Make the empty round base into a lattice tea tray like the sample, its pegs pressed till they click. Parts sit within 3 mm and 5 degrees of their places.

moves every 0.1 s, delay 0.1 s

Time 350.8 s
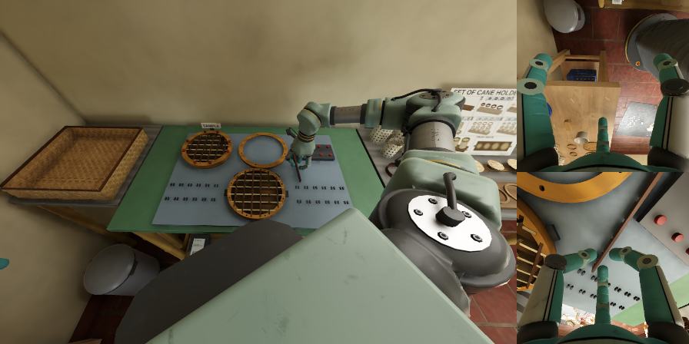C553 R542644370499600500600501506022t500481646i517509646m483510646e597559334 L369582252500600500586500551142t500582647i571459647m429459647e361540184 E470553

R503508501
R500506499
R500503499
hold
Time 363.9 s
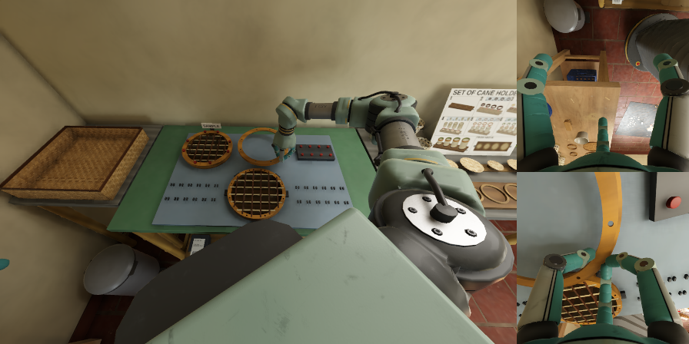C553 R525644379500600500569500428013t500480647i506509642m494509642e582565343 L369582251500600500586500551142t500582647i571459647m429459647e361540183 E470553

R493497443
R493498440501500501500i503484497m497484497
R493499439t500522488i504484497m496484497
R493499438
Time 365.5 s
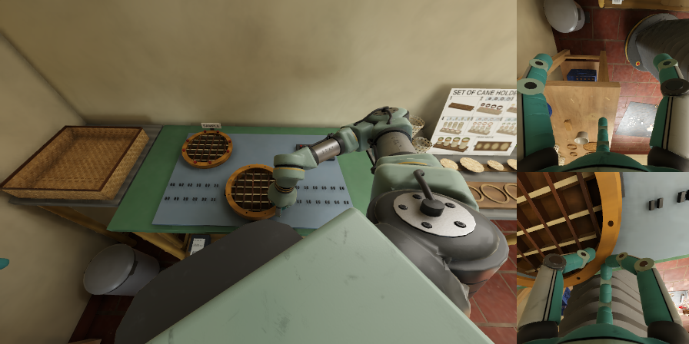C553 R517646319499600501569502427013t500480647i506510642m494510642e583573340 L369582252500600500586500551142t500582647i571459647m429459647e361540184 E470553

hold
R501500500
R501503500500500500500
R501505500
R501505500500500499500
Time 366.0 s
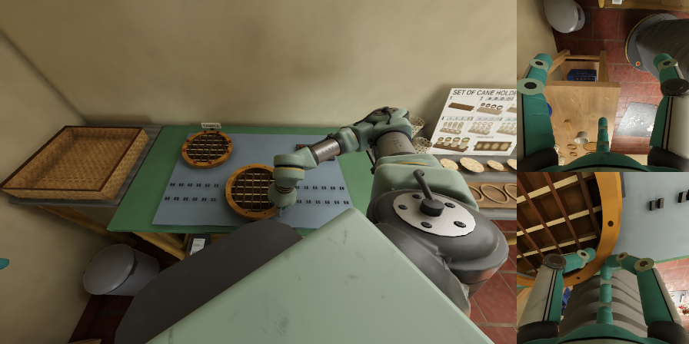C553 R517647319499600501569502428013t500480647i506510642m494510642e583573340 L369582252500600500586500551142t500582647i571459647m429459647e361540184 E470553

R501504500
R501504499500500500500
R501504499
R501504499
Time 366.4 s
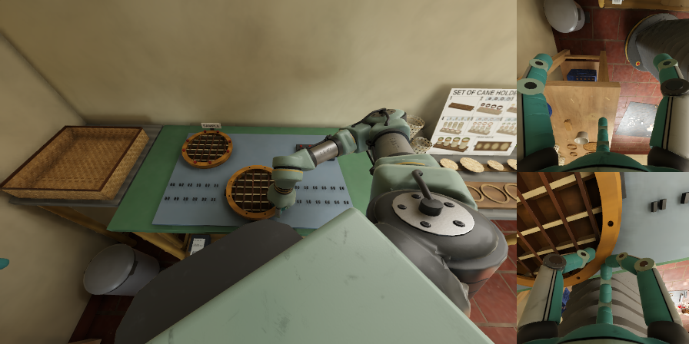C553 R517649320500600501569501428013t500480647i506510642m494510642e582574340 L369582252500600500586500551142t500582647i571459647m429459647e361540184 E470553

R501503500t500522489i491486491m508486492
R501502500
hold
hold
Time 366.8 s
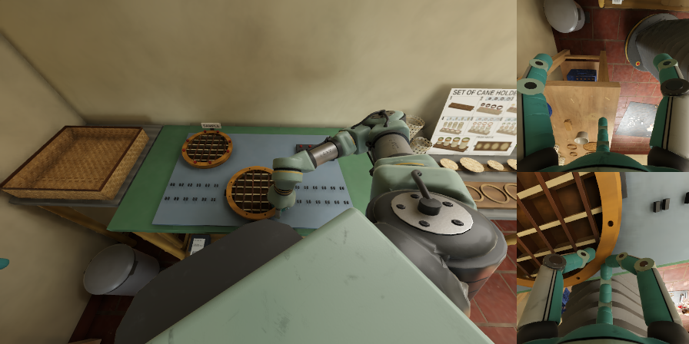C553 R517650319499600501569501428013t500480647i506509642m494510642e582575340 L369582252500600500586500551142t500582647i571459647m429459647e361540184 E470553

R501500499500500500500t500517492i493489494m506489494
Rt500506498i498496498m502496498
Rt500499500i501500500m499500500
Rt500498500i502501500m498501500
Rt500498499i502501500m498501500
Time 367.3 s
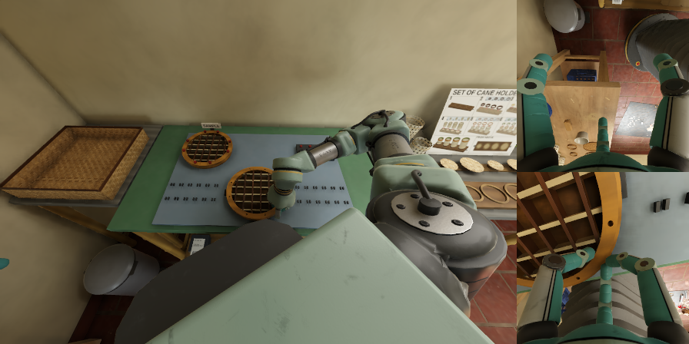C553 R517650320500600501569501428015t500478647i507510642m493510642e582575340 L369582252500600500586500551142t500582647i571459647m429459647e361540184 E470553

hold
R500498500t500498499i502501500m498501500
R500495500t500498500
R500492500t500499500
R501490499t500501500i503501501m497501501
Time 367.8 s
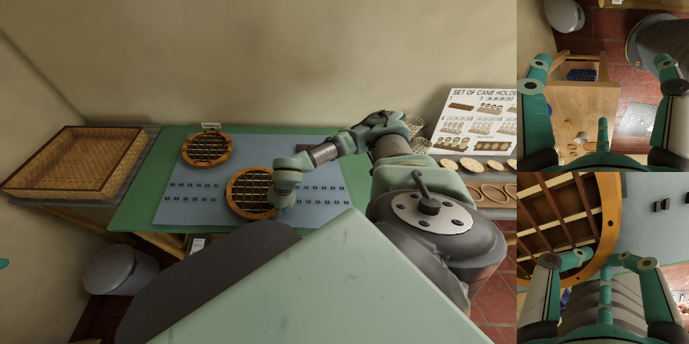C553 R517650320500600501569501428020t500475646i509511642m491511642e582575340 L369582252500600500586500551142t500582647i571459647m429459647e361540184 E470553

R502487500t500499500i509502503m491502503
R504481505500503500500i510502504m489502504
R506475514500506500500i509501503m491501503
R512476528500512500500i506501502m494501502
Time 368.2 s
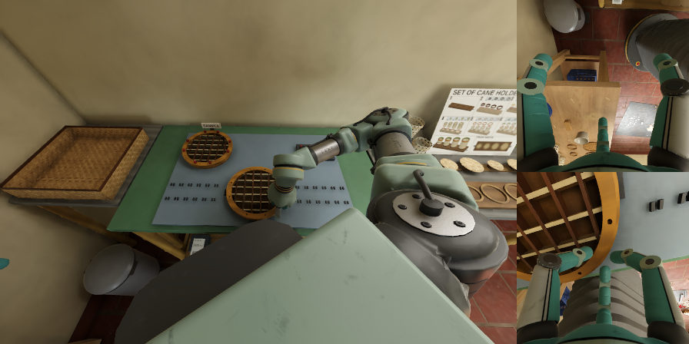C553 R517646320500600501569501427029t500474646i516513645m484513644e583573340 L369582252500600500586500551142t500582647i571459647m429459647e361540184 E470553

R517482540499517500500
R520490546499520500500m498500501
R519495545500519500500
R515498534500514500500i501500500
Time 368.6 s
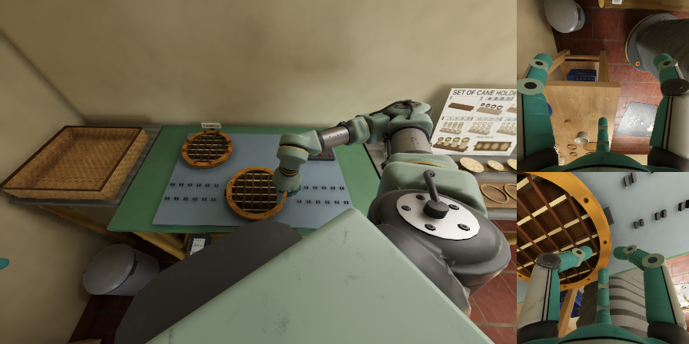C553 R522640331500600500555500417036t500474646i522514646m478513646e591567338 L369582252500600500586500551142t500582647i571459647m429459647e361540184 E470553

R510499522500509500500
hold
hold
hold
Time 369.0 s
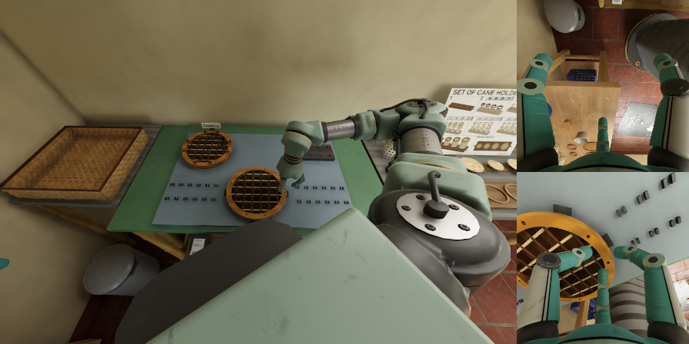C553 R525639341500600500544500410036t500474646i523514646m478513647e594565335 L369582252500600500586500551142t500582647i571459647m429459647e361540184 E470553

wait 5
Rt500497501i503501501m497501501
Rt500484505i514508504m486508504
Rt500468505i531518504m469518504
Rt500454500i540523500m462522500
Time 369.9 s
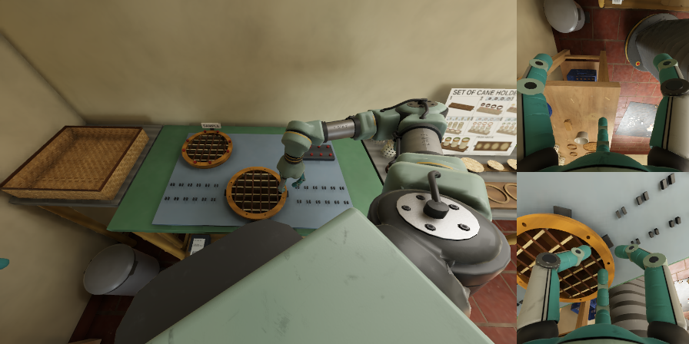C553 R526640341500600500543500410046t500469648i527516648m474515648e594565335 L369582252500600500586500551142t500582647i571459647m429459647e361540184 E470553

Rt500462496i535520496m465520496
Rt500477495
Rt500490497
hold
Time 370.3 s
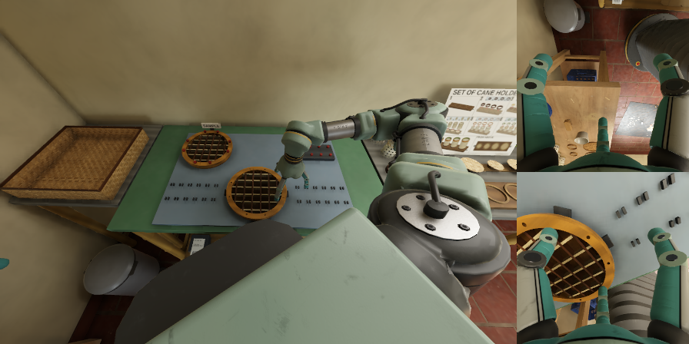C553 R526640341500600500544500410141t500422648i568539648m432539648e594565335 L369582252500600500586500551142t500582647i571459647m429459647e361540184 E470553

hold
R501499500t500502500i499499500m501500500
R501499502500501500500t500514500i492495500m508495500
R503499506500502500500t500513500i490494500m510494500
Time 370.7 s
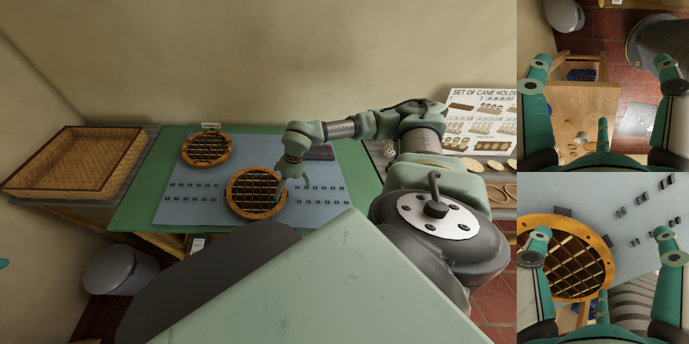C553 R525640341500600500544500410142t500418647i571541647m430541647e594565335 L369582252500600500586500551142t500582647i571459647m429459647e361540184 E470553

R506499512500503500500t500510499i491495499m509495499
R509499520500504500500t500506499i491495499m508495499
R512499526501506500500t500505500i491495500m509495500
R513499531501507500500t500505500i490494500m510494500
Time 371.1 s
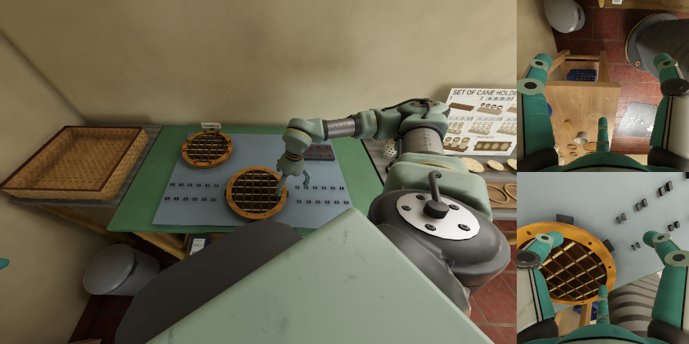C553 R527640344500600500541500409118t500433646i558534647m442534647e595565335 L369582252500600500586500551142t500582647i571459647m429459647e361540184 E470553

R514498533500507500500t500505500i489494500m510494500
R515498534500507500500t500507500i490494500m510494500
R515499534500507500500t500508500i490494500m510494500
R515499534501507500500t500508500i490494496m510494497
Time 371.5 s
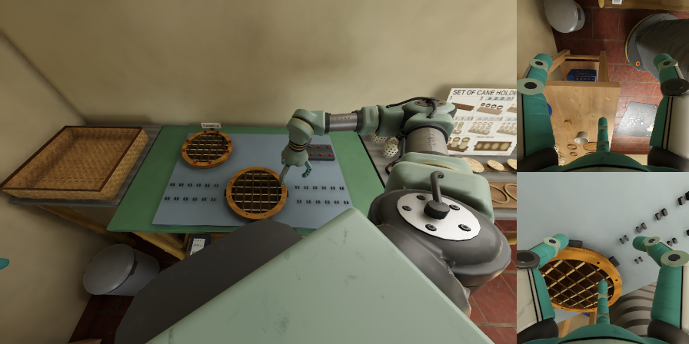C553 R531640355500600500533500406095t500440646i546527647m453527647e596564334 L369582252500600500586500551142t500582647i571459647m429459647e361540184 E470553

R514499534501507500500t500508500i490494493m510494493
R514500534501507500500t500508500i489494488m510494489
R514500533500508500500t500510499i489494490m511494489e495497504
R515501534500508500500t500512493i490494493m510494492
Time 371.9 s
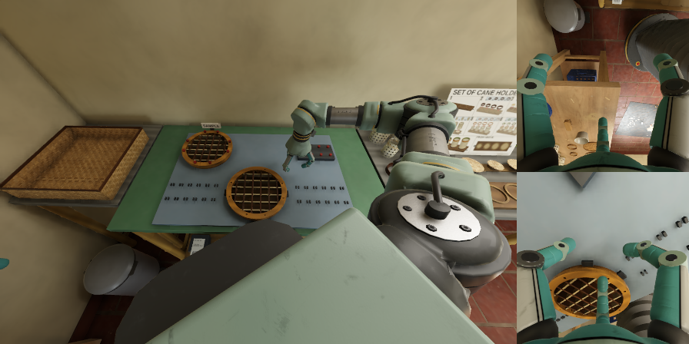C553 R536640367500600500526500403067t500450646i532519639m467519640e596563334 L369582252500600500586500551142t500582647i571459647m429459647e361540184 E470553

R515501534500508500500t500512490i491495497m510495496
R515502534501507500500t500512488i494497499m509495499
R515503533501507500500t500511492i495497500m505498500
R514503533501507500500t500508496i496497500m504498500
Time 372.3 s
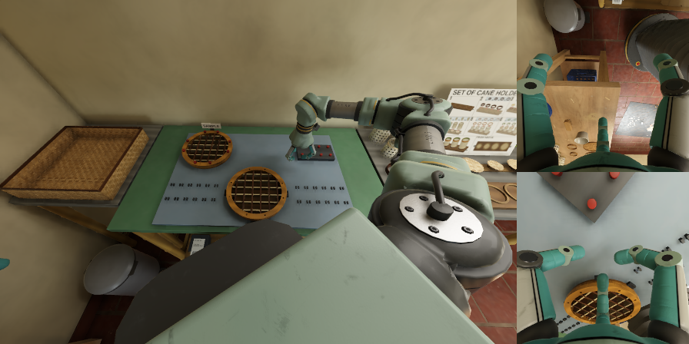C553 R541641379500600500517500401039t500466637i521513633m479512633e594563336 L369582252500600500586500551142t500582647i571459647m429459647e361540184 E470553

R514504534500507500500t500506499i496498500m503498500
R514505534500507500500t500505500
R514507534500507500500t500505500
R514508533501507500500t500503499i499499499m501499499
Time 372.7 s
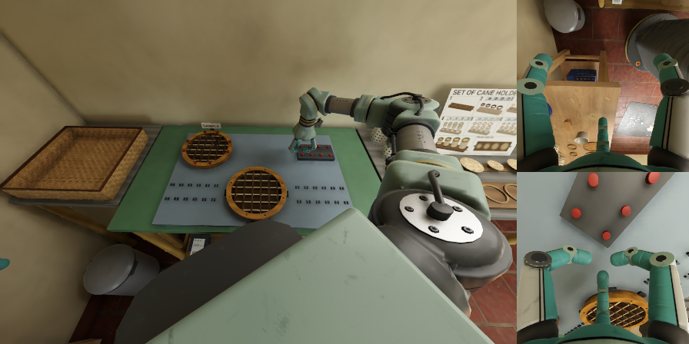C553 R545643390500600499509499400027t500475633i517510633m483510633e589564338 L369582252500600500586500551142t500582647i571459647m429459647e361540184 E470553

R514509531501507500500t500504498i495497497m505497497
R512508526501506500500t500501499i499499499m501499499
R510507520501505499500t500503499i495497498m504498498
R506505513t500501502i502501502m498502502
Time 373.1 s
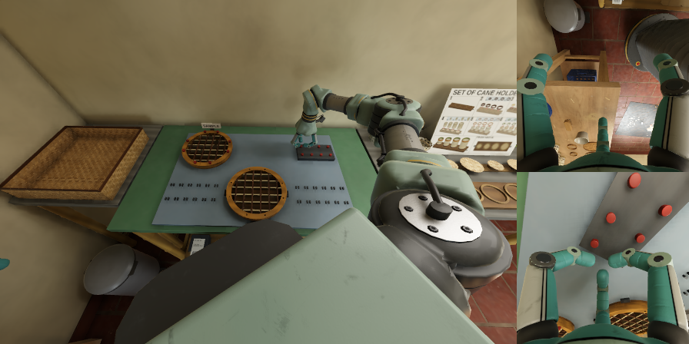C553 R550646401500600500501500400019t500480631i514508631m486508631e583567341 L369582252500600500586500551142t500582647i571459647m429459647e361540183 E470553

R503503507
R502500502500501500500t500500501m497502502
R501499500
hold
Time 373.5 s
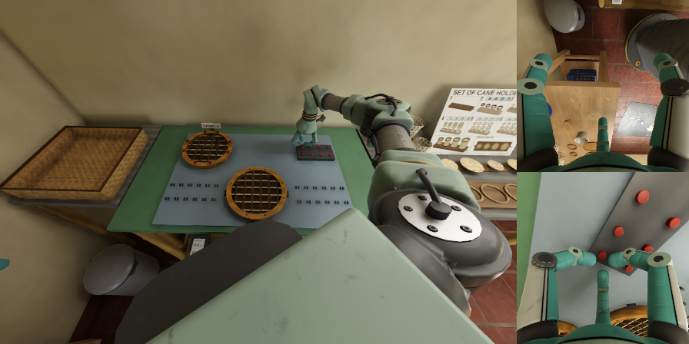C553 R552648405500600500498500400021t500481633i515509633m484509633e579568343 L369582251500600500586500551142t500582647i571459647m429459647e361540183 E470553

Rt500501500i499499500m501499500
Rt500502500i499500500
R500499499
R500502499t500501500
R500505499
R500510498
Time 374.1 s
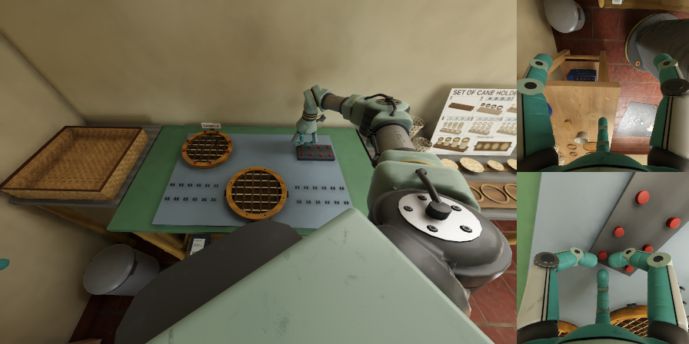C553 R552648405500600500498500400019t500483633i515509633m485509633e579568343 L369582251500600500586500551142t500582647i571459647m429459647e361540183 E470553

R500513498
R501513499
R501510499
R501506499501500500500
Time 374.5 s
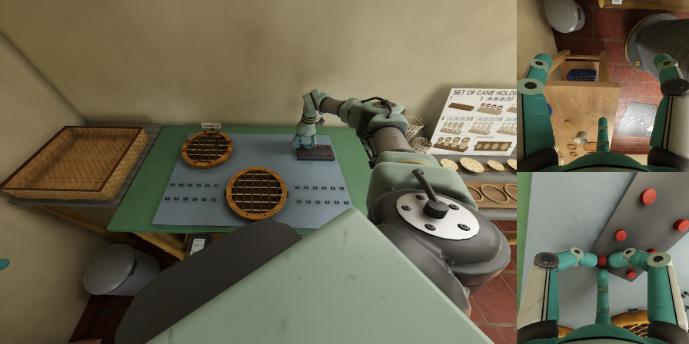C553 R551652405500600500498500400019t500483633i515509633m485509633e578571343 L369582251500600500586500551142t500582647i571459647m429459647e361540183 E470553

hold
hold
hold
R500498499t500504500i497497500m504498500
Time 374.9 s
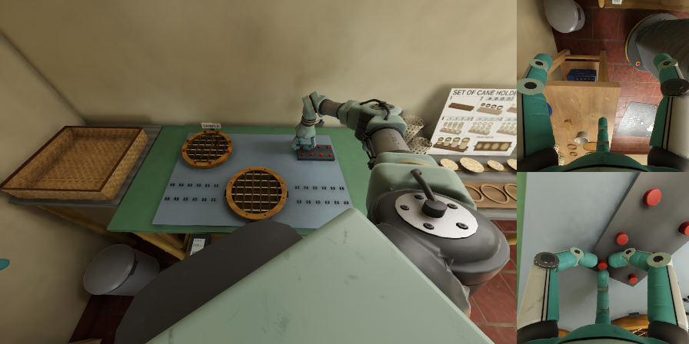C553 R552654405500600500498500400019t500483633i515509633m485509633e578572343 L369582252500600500586500551142t500582647i571459647m429459647e361540183 E470553

Rt500505500i496497500
Ri496497500m504497500
R500498499t500504500i495497500m504497500
R500493499t500500499i499500499m501499499
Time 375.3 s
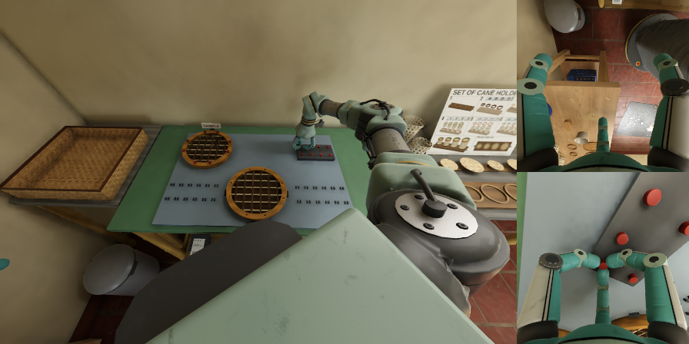C553 R552654405500600500498500400010t500487633i512507633m488507633e578572343 L369582252500600500586500551142t500582647i571459647m429459647e361540183 E470553

R499487498t500505496i492496494m508496494
R493475492t500511491i485491486m515492486
R483468484t500515489i481489482m519489482
R466471471m518490483
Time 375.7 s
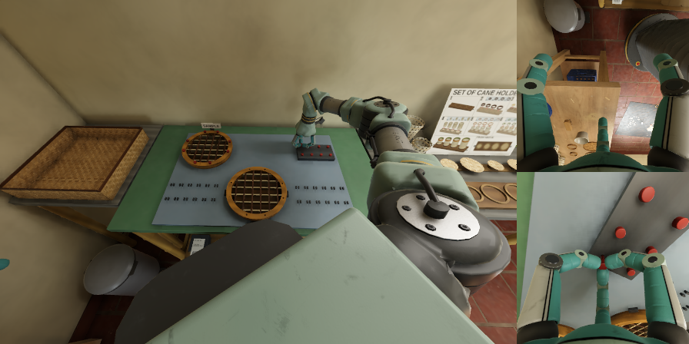C553 R550649404500600500497500400008t500488631i510506632m490506631e579570343 L369582251500600500586500551142t500582647i571459647m429459647e361540183 E470553

R452481459t500514490i481489483m518490484
R440491449
R435496444
R433498443
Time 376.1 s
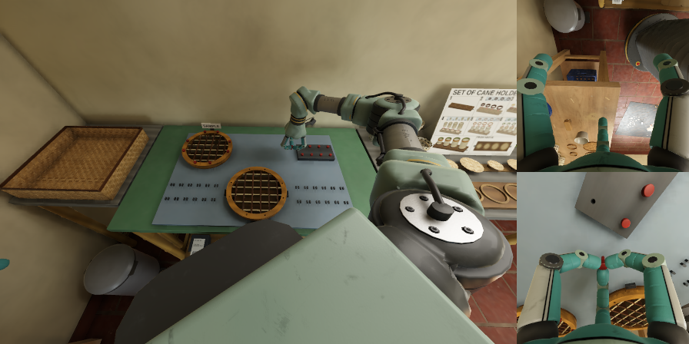C553 R534643391500600501498501400007t500488632i510506632m490506632e583566342 L369582252500600500586500551142t500582647i571459647m429459647e361540184 E470553

R434499443
R440500448
R449502455
R465506469
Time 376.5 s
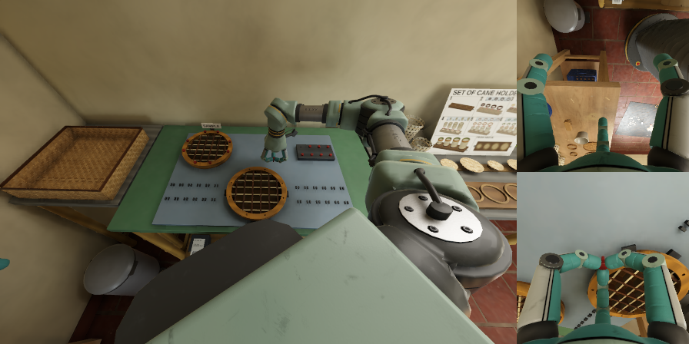C553 R513643373500600501498501400007t500488632i510506632m490506632e577568344 L369582252500600500586500551142t500582647i571459647m429459647e361540184 E470553

R480508482
R493507492
hold
hold
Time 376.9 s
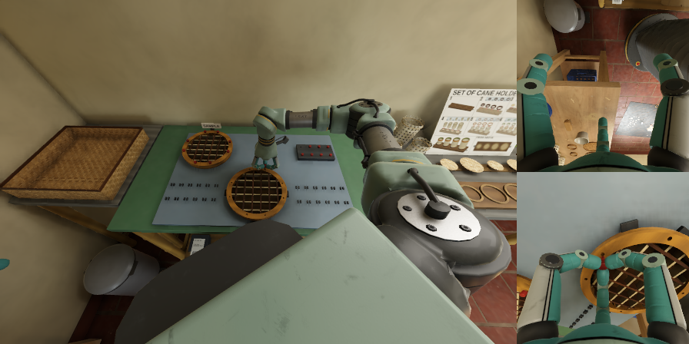C553 R506646367500600501498501400007t500488632i510506632m490506632e571571346 L369582252500600500586500551142t500582647i571459647m429459647e361540184 E470553

hold
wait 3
R500500500
R500502500
R500504500
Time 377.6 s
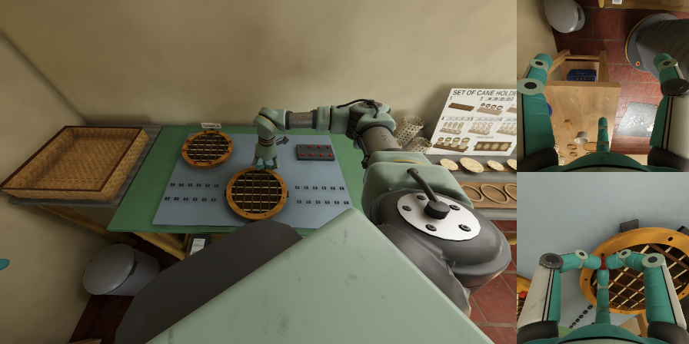C553 R505646367500600500498500400007t500488632i510506632m490506632e571572345 L369582252500600500586500551142t500582647i571459647m429459647e361540183 E470553

R501505500
R501506500
R501506499
R501506499
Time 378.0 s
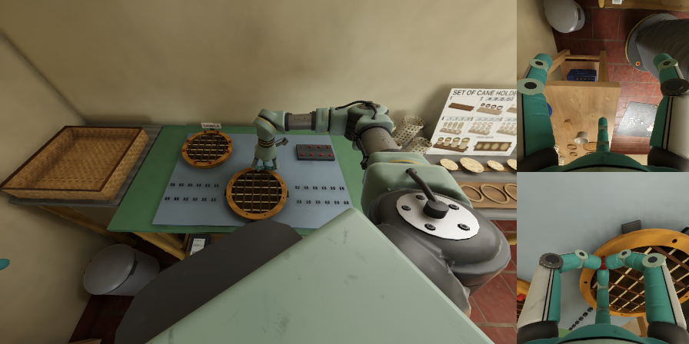C553 R505648367500600500498500400007t500489632i510506632m490506631e571573345 L369582252500600500586500551142t500582647i571459647m429459647e361540184 E470553

R501506500
R501507500
R501508500
R501508500
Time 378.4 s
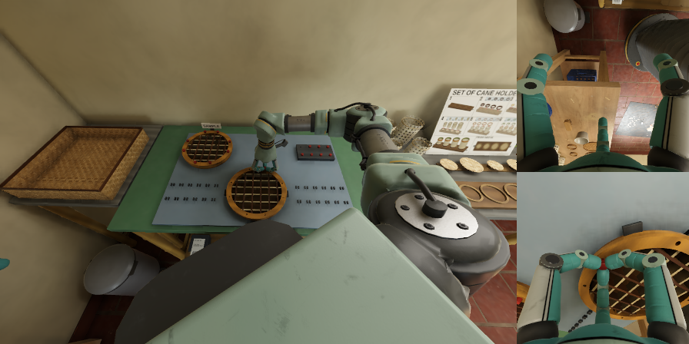C553 R505650367500600500498500400008t500489631i511506632m490506631e570574345 L369582252500600500586500551142t500582647i571459647m429459647e361540184 E470553

R501509499
R501509499
hold
hold
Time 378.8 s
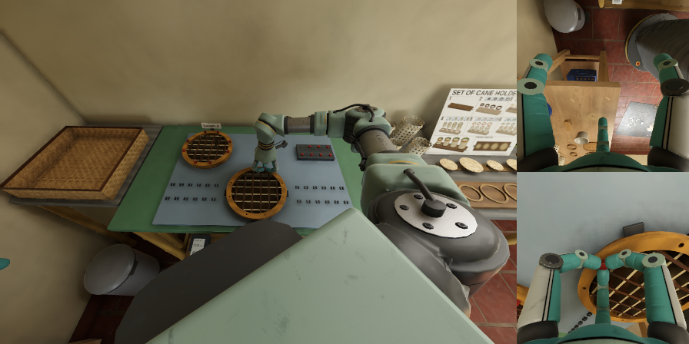C553 R505651368500600501497501400008t500489631i511506632m490506631e570575346 L369582252500600500586500551142t500582647i571459647m429459647e361540184 E470553

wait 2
R501503499t500507495i490494492m510494493
R501502499t500501500i499500500m501500500
R501500500t500498500i501501500m499501500
R501498500t500497500i502501500m497501500
R502493499t500496500i503502500m497502500
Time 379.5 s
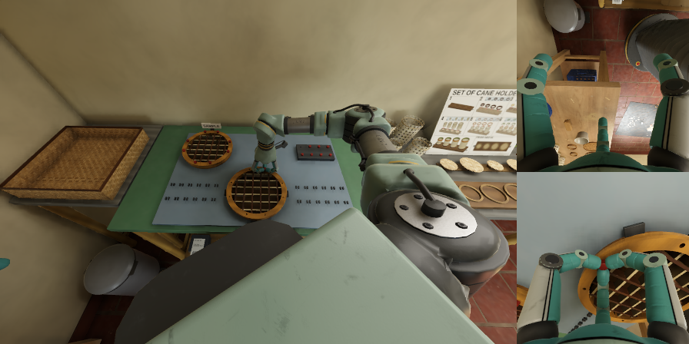C553 R505651367500600500497500400009t500488632i511506631m490507631e570575345 L369582252500600500586500551142t500582647i571459647m429459647e361540184 E470553

R504487501
R513481507m498501500
R526478516i501501501m498500501
R544483527t500499501m499500501
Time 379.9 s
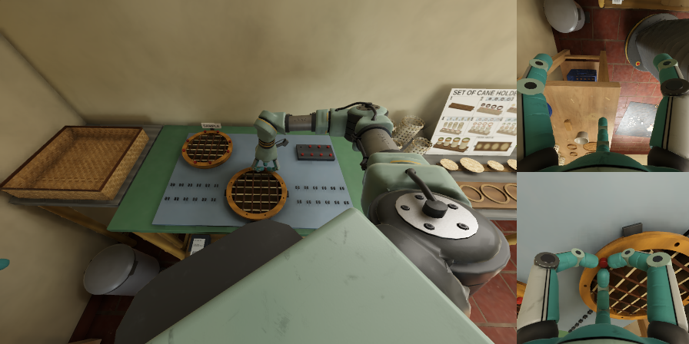C553 R506648368500600501498501400016t500484632i514508631m487508631e572573345 L369582251500600500586500551142t500582647i571459647m429459647e361540183 E470553

R559490537i501500501
R568496544t500499501m499501501
R573498547
R574499548500500500500
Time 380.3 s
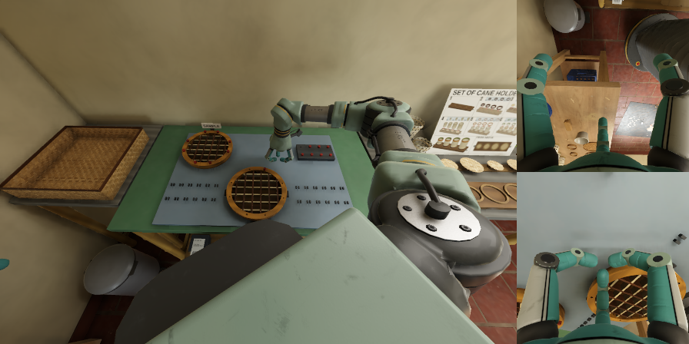C553 R523644379500600500498500400018t500483632i515508632m485508632e581568342 L369582252500600500586500551142t500582647i571459647m429459647e361540184 E470553

R574499547
R571502546
R566506542
R553515533
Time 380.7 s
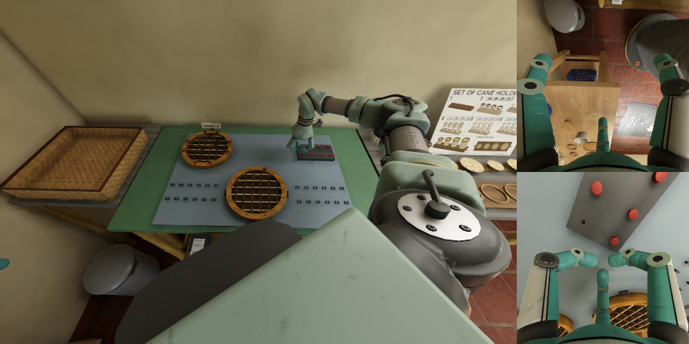C553 R547645395500600500497500400018t500483633i515508632m485509633e587566340 L369582252500600500586500551142t500582647i571459647m429459647e361540184 E470553

R538523523
R521523512
R509518505
hold
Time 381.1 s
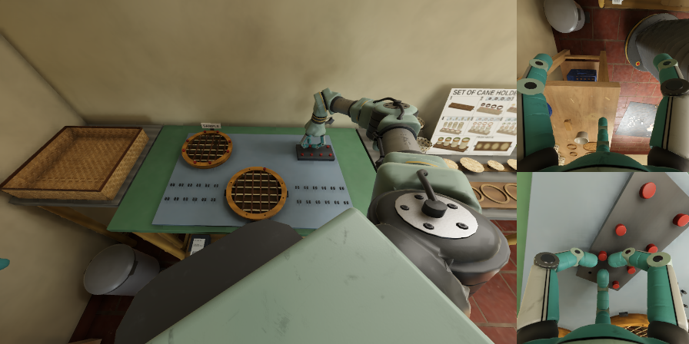C553 R562651404500600499498499400018t500483633i515508632m485509633e583570341 L369582252500600500586500551142t500582647i571459647m429459647e361540183 E470553

hold
R500499498500500500500
hold
hold
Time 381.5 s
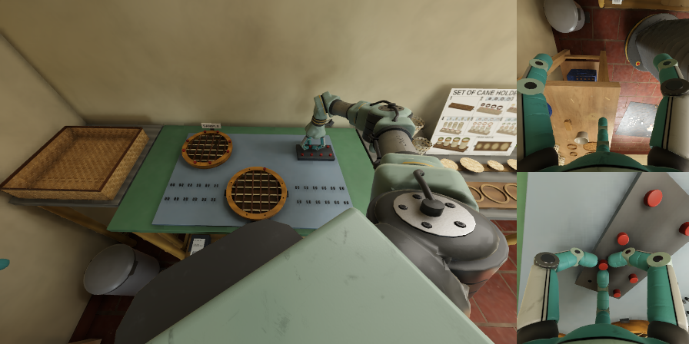C553 R563654405500600500498500400018t500483633i515508632m485509633e582571341 L369582252500600500586500551142t500582647i571459647m429459647e361540183 E470553

R500499499
hold
Rt500505500i496498500m504497500
hold
Rt500505500i496498500m504497500
R500499499t500504500i496498500m505497500
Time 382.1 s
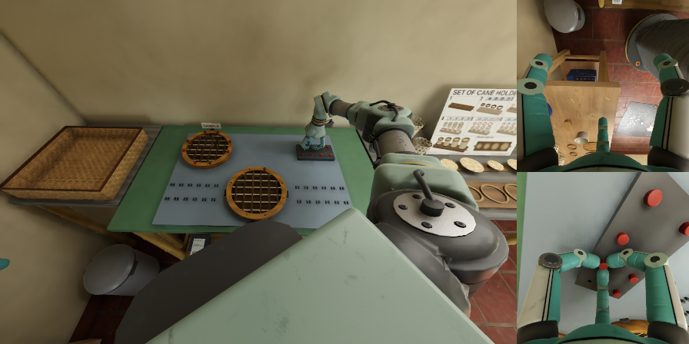C553 R563654405500600500498500400011t500487633i512507633m488507633e582571341 L369582252500600500586500551142t500582647i571459647m429459647e361540184 E470553

R500496499t500502498i496498497m504498497
R500491499t500507494i489493491m511494491
R497482495t500513489i482490483m518490483
R492471488t500514490i481489483m519489483
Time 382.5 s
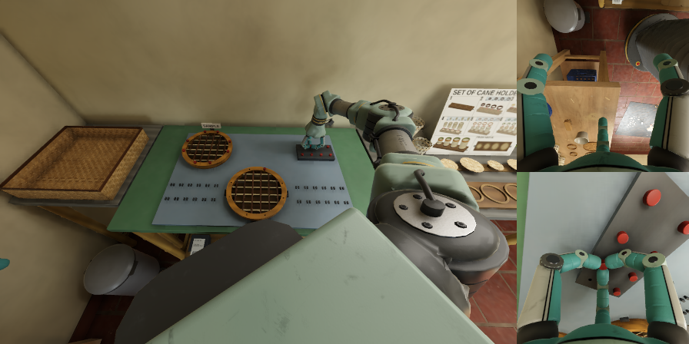C553 R563652405500600500498500400008t500489632i511506632m490506632e582571341 L369582252500600500586500551142t500582647i571459647m429459647e361540183 E470553

R481469475
R467474458
R456485444
R448493436e515492492
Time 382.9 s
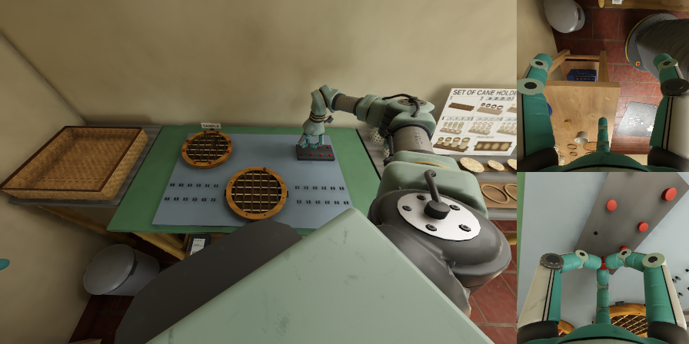C553 R555644396500600500498500400007t500489632i511506632m490506632e589566338 L369582251500600500586500551142t500582647i571459647m429459647e361540183 E470553

R445497432e507497496
R444498431
R444499430
R444499430
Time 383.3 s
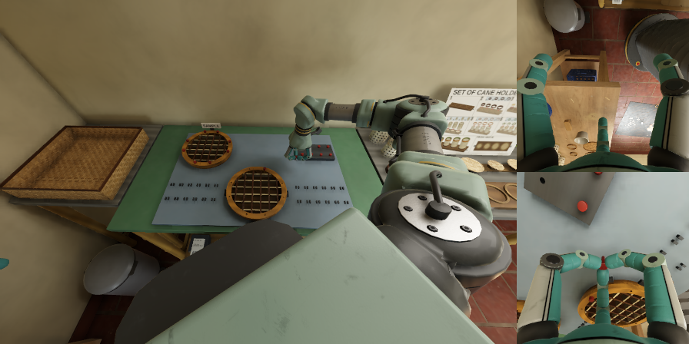C553 R537643374500600500498500400007t500489632i511506632m490506632e593564336 L369582252500600500586500551142t500582647i571459647m429459647e361540184 E470553

R444499430
R444498431
R444499431
R444499431
